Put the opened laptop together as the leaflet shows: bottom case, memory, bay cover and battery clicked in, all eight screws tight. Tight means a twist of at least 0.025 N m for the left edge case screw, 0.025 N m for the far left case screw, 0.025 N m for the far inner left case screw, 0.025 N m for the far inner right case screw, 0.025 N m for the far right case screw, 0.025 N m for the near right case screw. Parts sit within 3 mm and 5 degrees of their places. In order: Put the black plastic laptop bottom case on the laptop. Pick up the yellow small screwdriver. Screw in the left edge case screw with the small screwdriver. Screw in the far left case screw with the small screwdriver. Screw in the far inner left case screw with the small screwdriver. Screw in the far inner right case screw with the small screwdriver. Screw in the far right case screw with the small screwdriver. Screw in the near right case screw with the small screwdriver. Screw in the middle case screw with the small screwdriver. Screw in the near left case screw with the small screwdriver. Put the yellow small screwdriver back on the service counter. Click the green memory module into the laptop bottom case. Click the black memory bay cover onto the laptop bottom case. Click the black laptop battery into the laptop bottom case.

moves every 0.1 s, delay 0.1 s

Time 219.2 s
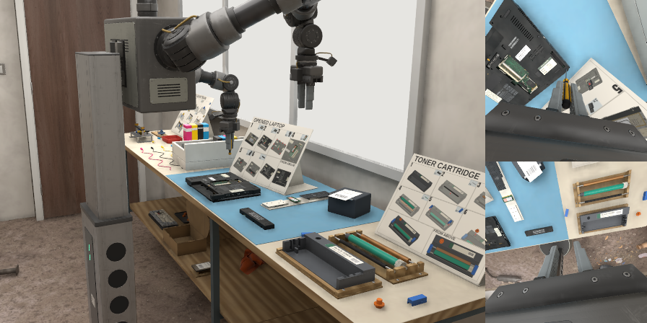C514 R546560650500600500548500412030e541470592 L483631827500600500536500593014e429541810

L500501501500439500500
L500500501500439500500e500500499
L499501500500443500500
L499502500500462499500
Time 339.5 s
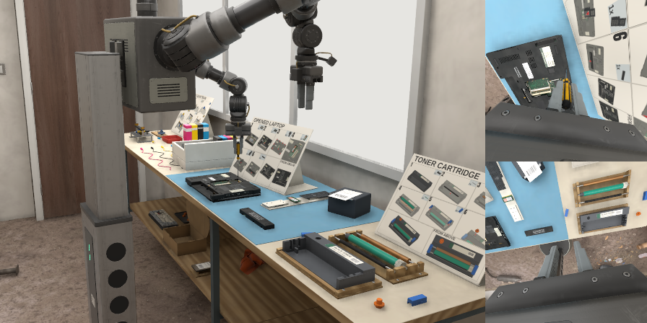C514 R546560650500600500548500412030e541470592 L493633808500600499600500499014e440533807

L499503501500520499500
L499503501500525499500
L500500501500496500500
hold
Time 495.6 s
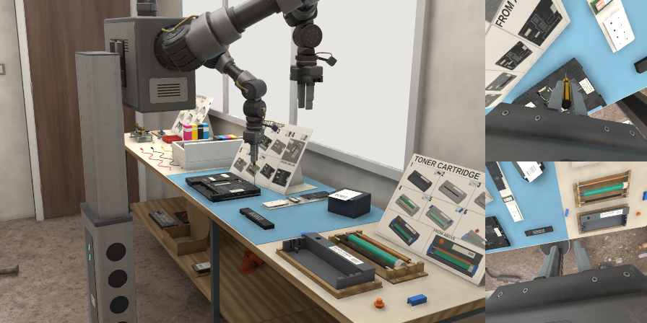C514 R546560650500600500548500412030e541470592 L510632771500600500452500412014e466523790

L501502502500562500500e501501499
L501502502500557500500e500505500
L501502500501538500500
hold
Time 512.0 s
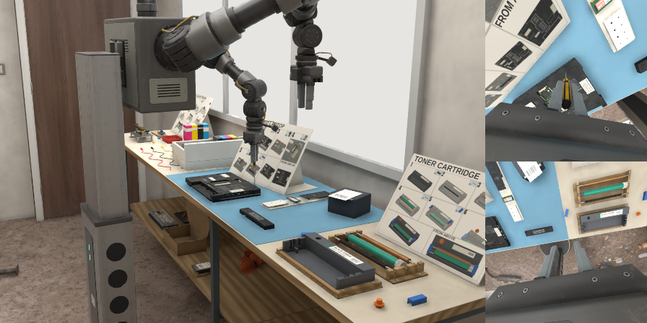C514 R546560650500600500548500412030e541470592 L510632772500600500452500412014e466523789

L501502502500562500500e499502500
L500502502500559499500
L500502501500539499500
hold
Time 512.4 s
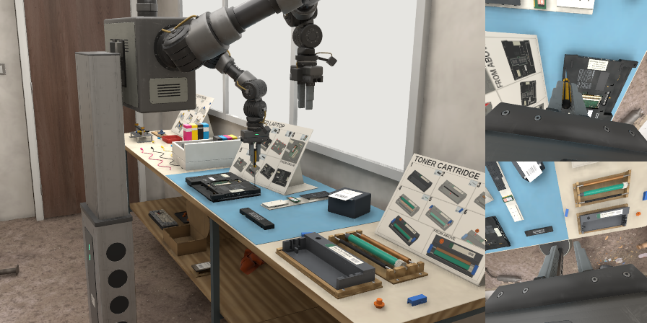C514 R546560650500600500548500412030e541470592 L510632772500600499403500474014e466523789

L500502500501504500500
hold
hold
L500500500
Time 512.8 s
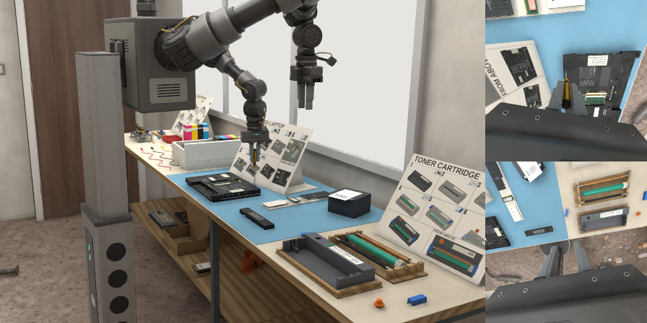C514 R546560650500600500548500412030e541470592 L510632772500600500402500481014e467522789

L500498501500496500500
L499497500500476500500
L498498499500455500500
L497499499500443500500
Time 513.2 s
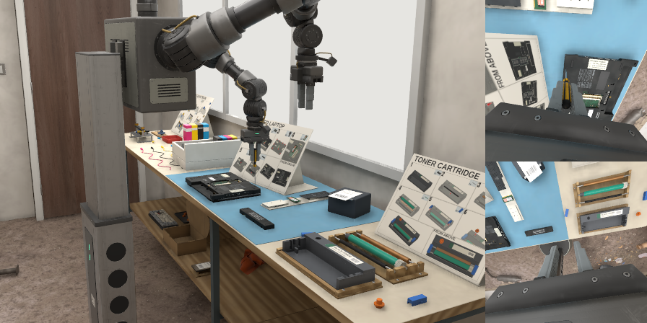C514 R546560650500600500548500412030e541470592 L510632772500600500408500460014e466522790

L499500499500440500500
L500500499500438500500
L499500498500439500500
L500500498500439500500
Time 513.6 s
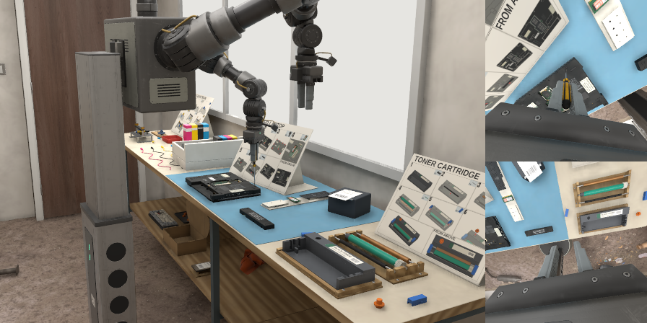C514 R546560650500600500548500412030e541470592 L510632771500600500469500405014e463528792

L500500498500440500500
L500500498500440500500
L500500498500439500500
L501500499500439500500
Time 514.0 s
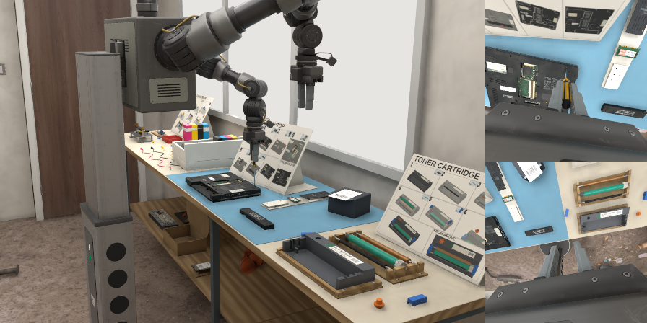C514 R546560650500600500548500412030e541470592 L510632771500600500552500414014e460534793

L501500499500440500500
L502500499500440500500e499507498
L502500500500439500500e502502498
L502500500500439500500e501500499
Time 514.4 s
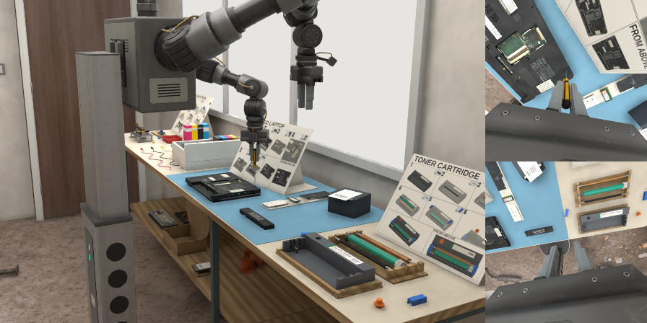C514 R546560650500600500548500412030e541470592 L510632770500600500598500482014e459539792

L502500500500438500500e500501499
L501500500500439500500e501499499
L500500502499439500500
L501500502499439500500e500500500
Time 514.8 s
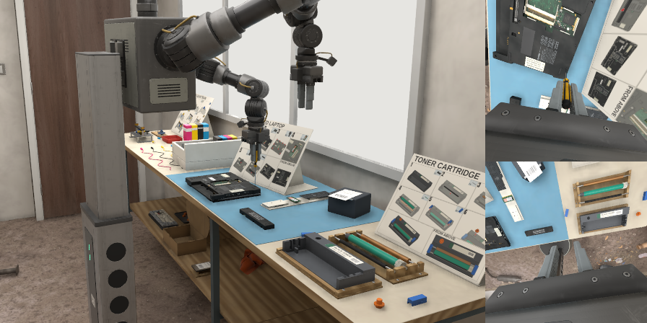C514 R546560650500600500548500412030e541470592 L511632770500600500578500563014e460539792

L501501501500439500500e501500499
L501500501500440500500e503497499
L499501501500444500500
L500501502500463500500
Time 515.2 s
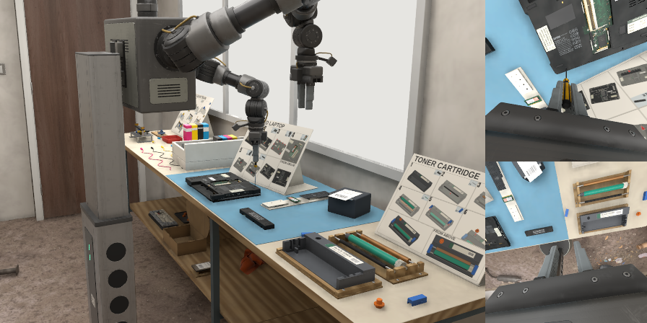C514 R546560650500600500548500412030e541470592 L511632771500600500504500600014e460540792

L499504500500488500500
L501503500500520500500
L501502499500546500500e503489500
L501502499500559500500
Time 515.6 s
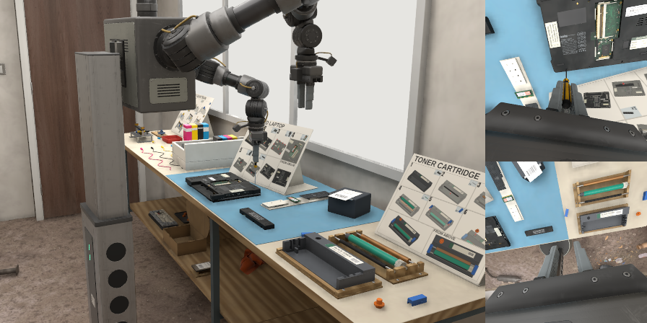C514 R546560650500600500548500412030e541470592 L511632771500600500501500600014e460541791

L499502499500561499500
L499502499500562499500
L498502499500562499500
L499502498501562500500
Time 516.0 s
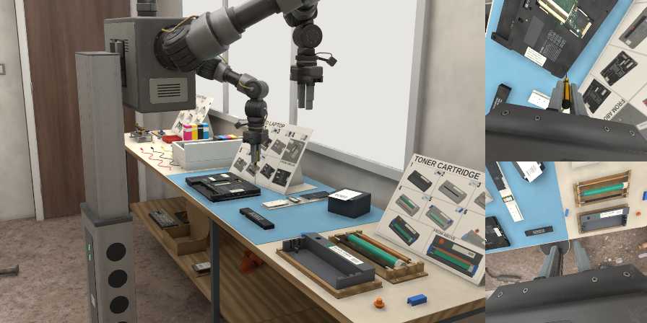C514 R546560650500600500548500412030e541470592 L511632771500600500576500565014e461535792

L499502498501562500500
L498502500500563500500
L498502500500562500500e504485499
L498502500500562500500
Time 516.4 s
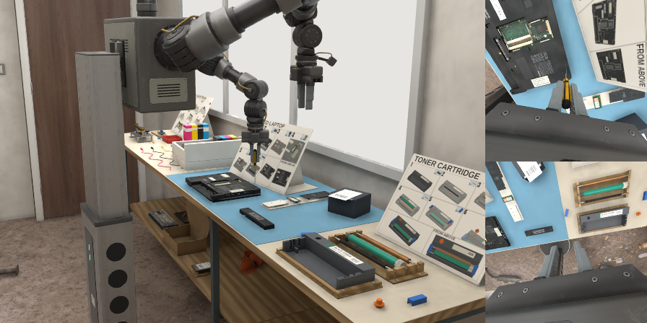C514 R546560650500600500548500412030e541470592 L510632770500600500599500485014e463531791

L498502501500562500500
L498502501500562500500
L498502502500562500500
L499502502500561500500e503495498
